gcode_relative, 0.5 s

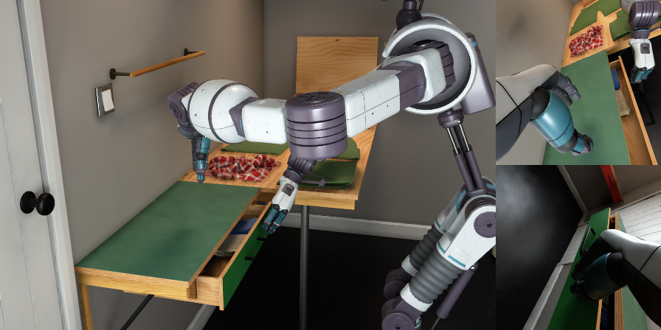R 511 21 725, 46 0 -89, 1 100 0, 4, tips 21 46 154, 30 70 154, 6 70 155. L 653 277 998, 0 0 -100, -34 94 0, 80, tips 21 -8 153, 30 -108 154, 5 -108 155. Base. Camera 105 1658 1491, 27 -91 -31, -96 -28 -2

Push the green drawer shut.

T1 G91 G1 X28.5 Y-0.5 Z-0.6 A0.0 B0.0 C0.0 S5.9
T1 M100 (middle) -1.1 0.2 -0.3
T2 G91 G1 X0.0 Y0.0 Z0.0 A0.0 B0.0 C0.0 S80.0
